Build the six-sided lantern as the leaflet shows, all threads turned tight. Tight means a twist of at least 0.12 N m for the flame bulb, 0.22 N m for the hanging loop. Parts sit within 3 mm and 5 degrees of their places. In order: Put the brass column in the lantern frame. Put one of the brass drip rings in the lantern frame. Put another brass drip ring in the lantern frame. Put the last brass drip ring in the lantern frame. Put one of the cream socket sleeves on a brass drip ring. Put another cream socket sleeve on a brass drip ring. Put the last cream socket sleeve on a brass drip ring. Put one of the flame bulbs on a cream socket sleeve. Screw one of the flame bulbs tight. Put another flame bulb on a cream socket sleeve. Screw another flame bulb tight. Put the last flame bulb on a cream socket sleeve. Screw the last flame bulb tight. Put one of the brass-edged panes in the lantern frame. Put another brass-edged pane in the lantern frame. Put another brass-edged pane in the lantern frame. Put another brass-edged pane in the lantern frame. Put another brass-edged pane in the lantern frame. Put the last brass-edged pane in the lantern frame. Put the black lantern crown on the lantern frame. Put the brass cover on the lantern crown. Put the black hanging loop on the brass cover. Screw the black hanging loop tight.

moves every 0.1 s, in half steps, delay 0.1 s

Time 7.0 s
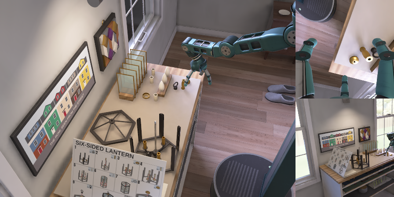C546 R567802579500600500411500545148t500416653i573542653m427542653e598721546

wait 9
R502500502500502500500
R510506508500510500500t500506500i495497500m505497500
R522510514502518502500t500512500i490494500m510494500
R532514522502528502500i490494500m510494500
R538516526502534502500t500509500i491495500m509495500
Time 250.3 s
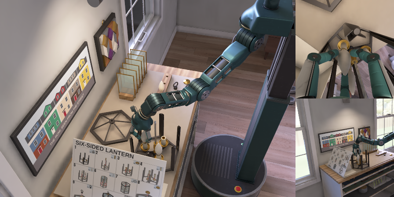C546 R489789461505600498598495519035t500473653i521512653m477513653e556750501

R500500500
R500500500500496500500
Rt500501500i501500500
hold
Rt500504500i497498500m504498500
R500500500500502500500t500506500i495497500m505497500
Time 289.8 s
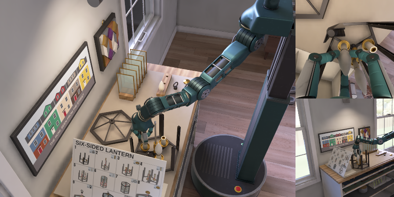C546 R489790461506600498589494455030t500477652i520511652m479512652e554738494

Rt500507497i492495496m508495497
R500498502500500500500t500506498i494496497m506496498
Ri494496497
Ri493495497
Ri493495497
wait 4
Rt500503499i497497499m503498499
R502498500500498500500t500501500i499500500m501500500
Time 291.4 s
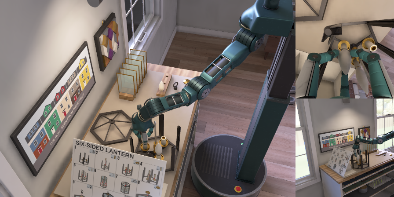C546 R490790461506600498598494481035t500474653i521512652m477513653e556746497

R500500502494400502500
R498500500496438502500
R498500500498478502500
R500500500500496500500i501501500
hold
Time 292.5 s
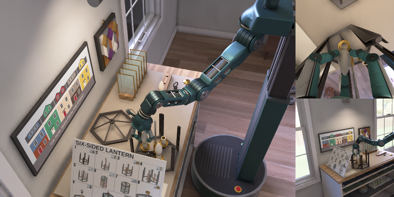C546 R489790462505600499596496529032t500475653i520511653m478513653e556751502

Rt500513494i485491492m516491492
R500500500500504500500
R502500500502530500500
R502502500504556498500
R500502500504570498500
R500502500504572500500t500514495i485491492m517490492
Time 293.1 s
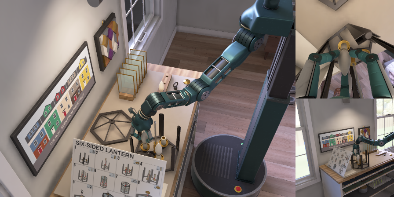C546 R489790462505600498600495502029t500477652i519511652m480512652e556748498

R500500500504572500500t500515494i483490490m519489490
R500500500504566500500t500513495i485491492m517490492
R500500500504542500500t500512495i487492493m515491493
Rt500513495i485491492m517490492
Rt500515493i482490490m519489490
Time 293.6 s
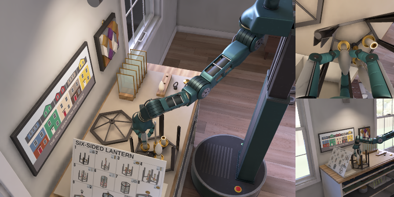C546 R489790461505600499587495451029t500477652i519511652m480512652e555739493

Rt500517493i481489489m521488489
Rt500513495i485491492m516490492
Rt500504499i495497498m505497498
R500500502500500500500t500499500i501500500m499500500
Rt500499500i501501500m499501500
R500500500500492498500t500498500i502501500m499501500
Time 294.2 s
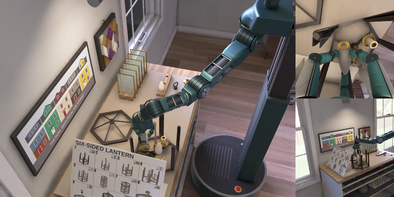C546 R489790461504600498588495452032t500475653i520512653m478513653e555739494

R500500500498456498500
R500500500496418500500
R500500502494398502500
R500500502494400502500
R498500502496436502500
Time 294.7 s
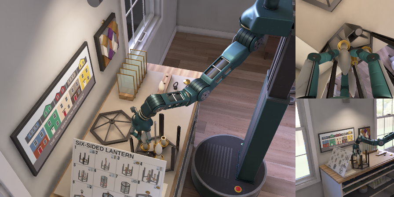C546 R490790461505600499598495519034t500474653i521512653m478513652e557750501

R498500500
hold
hold
Ri501500500
hold
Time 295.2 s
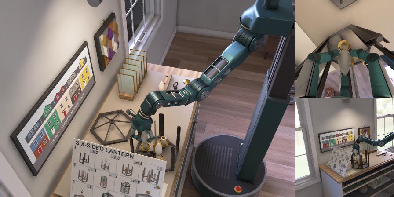C546 R489790461505600499596496529035t500474653i522512653m477513653e556751502

Rt500506500i495497500m504497500
Ri495497500
Rt500501500m502499500
Rt500505498i495497498m505497498
Rt500511495i487493493m513492493
Rt500518492i481489489m520488489
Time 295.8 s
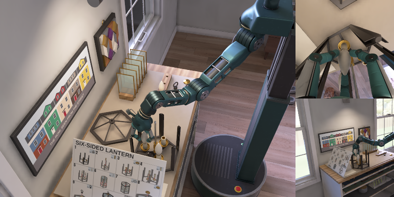C546 R489790461505600499596496529030t500476653i519511653m479512652e556751502

R500500500500516500500t500518492i480488488m521488489
R502500500502544500500
R502500500504564498500m520488489
R500502500504570498500
R500500500504572500500
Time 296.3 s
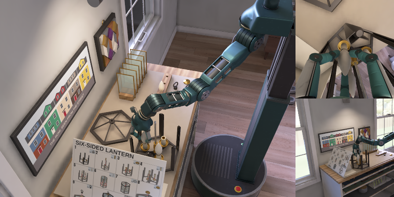C546 R489790461505600498598494483028t500477653i518511652m480511652e556747498

R500500500504574500500
R500502500504558500500
R500502500502530500500
hold
R500502502
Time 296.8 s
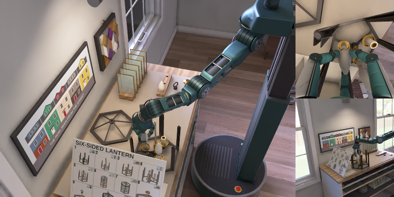C546 R489790461505600498588495453028t500477653i519511652m480512652e554739494

hold
Rt500509496i490494495m510494495
Rt500501500i499500500m501500500
Rt500499500i501500500m499500500
Rt500498500i501501500m499501500
Rt500498500i501501500m499501500
Rt500497500i502501500m498501500
Rt500496500i505503500m496502500
